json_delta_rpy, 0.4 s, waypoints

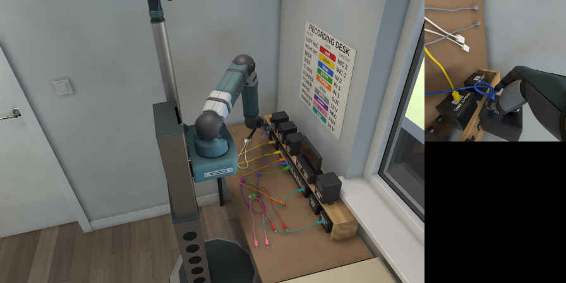R 456 437 142, 73 6 -68, -7 100 2, 6, tips 16 32 124, 15 62 125, 7 45 63. Base. Camera -76 -1004 1219, 11 79 -60, 98 -20 -9

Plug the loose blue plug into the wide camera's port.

{"arm": {"position": {"x": 9.8, "y": 0.7, "z": -0.2}, "rotation": {"roll": -0.4, "pitch": -0.3, "yaw": -0.2}, "grip": 0.00, "thumb": {"thumb_x": 1.2, "thumb_y": 17.3, "thumb_z": -6.1}, "index": {"index_x": 3.0, "index_y": -17.2, "index_z": -6.1}, "middle": {"middle_x": 0.0, "middle_y": 0.1, "middle_z": 0.0}}}
